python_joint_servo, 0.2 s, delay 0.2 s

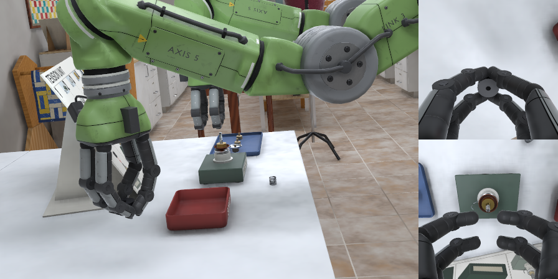R joints -10 -8 74 43 126 140 46, 521 -122 1014, 0 0 -100, 0 100 0, 21, tips 18 -18 130, 18 18 131, -18 18 131, -18 -18 131. L joints 13 24 28 63 116 153 154, 582 317 1017, 0 0 -100, -61 -79 0, 0, tips 19 6 146, 18 -7 146, -18 -6 146, -18 6 146. Torso joints 819. Base. Camera 356 984 1262, 15 -96 -24, -99 -13 -10
right.servo_j([-0.170, -0.143, 1.292, 0.750, 2.203, 2.439, 0.802])
right.gripper.move(0.021)
right.move_thumb(0.018, -0.018, 0.130)
right.move_index(0.018, 0.018, 0.131)
right.move_middle(-0.018, 0.018, 0.131)
right.move_ring(-0.018, -0.018, 0.131)
left.servo_j([0.234, 0.414, 0.485, 1.106, 2.016, 2.673, 2.696])
left.gripper.move(0.000)
left.move_thumb(0.019, 0.006, 0.146)
left.move_index(0.018, -0.007, 0.146)
left.move_middle(-0.018, -0.006, 0.146)
left.move_ring(-0.018, 0.006, 0.146)
torso.move(0.819)
base.move(0.000, 0.000, 0.000)

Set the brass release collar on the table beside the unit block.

right.servo_j([-0.172, -0.136, 1.186, 0.799, 2.268, 2.346, 0.870])
right.move_thumb(0.018, -0.019, 0.130)
right.move_index(0.018, 0.019, 0.131)
left.move_thumb(0.019, -0.002, 0.142)
left.move_index(0.018, 0.005, 0.141)
left.move_middle(-0.018, 0.006, 0.141)
left.move_ring(-0.018, -0.006, 0.140)
